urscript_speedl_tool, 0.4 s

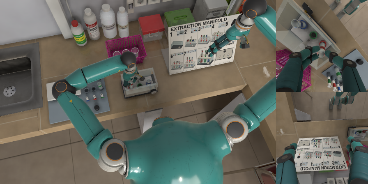R 389 769 538, -1 100 0, -97 -1 -23, 126, tips 0 -75 146, 12 74 147, -12 74 147. L -33 1029 504, 2 100 3, -57 4 -82, 12, tips 0 15 145, 12 -13 146, -12 -15 147. Base. Camera 1156, 0 92 40, 100 -1 0

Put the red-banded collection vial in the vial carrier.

speedl(in_tool([0.000, 0.000, 0.000, 0.00, 0.00, 0.00]), a=5) # right
rq_move(0) # right
set_thumb([0.000, 0.000, 0.000]) # right
set_index([0.000, 0.000, 0.000]) # right
set_middle([0.000, 0.000, 0.000]) # right
speedl(in_tool([-0.001, 0.006, 0.014, 0.04, -0.01, 0.00]), a=5) # left
rq_move(255) # left
set_thumb([0.000, 0.000, 0.000]) # left
set_index([0.000, 0.000, 0.000]) # left
set_middle([0.000, 0.000, 0.000]) # left
set_base([0.000, 0.000, 0.000])
